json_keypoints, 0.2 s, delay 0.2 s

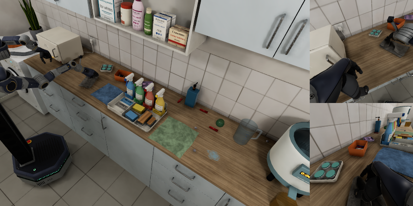R 712 102 48, 48 39 -79, 64 -77 1, 25, tips 15 19 124, 15 75 126, 7 43 74, -10 41 66, -22 39 60. L 366 290 177, -1 -38 -93, -90 -39 17, 25, tips 15 -19 124, 15 -75 126, 6 -44 74, -10 -40 66, -21 -39 60. Base. Camera 334 -1471 1197, 41 58 -70, 85 -52 7
{"right": {"points": [655.0, 55.4, 143.0, 698.1, 119.2, 48.3, 726.7, 84.5, 48.6], "thumb": [15.0, 19.0, 124.3], "index": [14.8, 74.6, 125.6], "middle": [6.7, 43.5, 73.6], "ring": [-9.7, 40.5, 66.2], "little": [-21.6, 39.2, 60.0]}, "left": {"points": [366.9, 335.4, 287.9, 345.3, 281.3, 180.6, 385.9, 299.0, 173.0], "thumb": [15.0, -19.2, 124.3], "index": [15.3, -74.5, 125.7], "middle": [6.5, -43.8, 74.5], "ring": [-9.6, -40.1, 66.0], "little": [-21.2, -38.8, 59.7]}, "base": [0.0, 0.0, 0.000]}

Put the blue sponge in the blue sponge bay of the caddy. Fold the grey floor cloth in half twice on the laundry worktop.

{"right": {"points": [647.4, 33.4, 193.9, 664.7, 94.3, 89.4, 702.1, 68.8, 90.6], "thumb": [14.9, 19.1, 124.3], "index": [15.0, 74.1, 125.6], "middle": [6.7, 43.5, 73.8], "ring": [-9.7, 40.7, 65.8], "little": [-21.5, 39.3, 60.0]}, "left": {"points": [366.6, 335.3, 288.1, 345.1, 281.3, 180.7, 385.5, 298.8, 173.1], "thumb": [15.3, -18.9, 124.3], "index": [15.2, -74.3, 125.7], "middle": [6.5, -43.8, 74.6], "ring": [-9.6, -40.1, 65.4], "little": [-21.0, -38.8, 59.7]}, "base": [0.0, -0.1, 0.000]}
